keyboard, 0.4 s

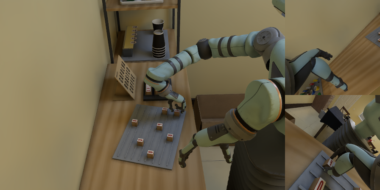R 107 868 978, 0 100 0, 96 0 -28, 18, tips 13 18 104, 13 60 105, 6 36 62. L 110 512 410, 0 100 0, 100 0 -3, 81, tips 13 10 103, 18 -89 104, 3 -89 105. Base. Camera 903, -4 62 79, 100 6 0

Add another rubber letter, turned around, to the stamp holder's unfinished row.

R> a1 f2 x8 thumb 0 5 0 index 0 -6 0
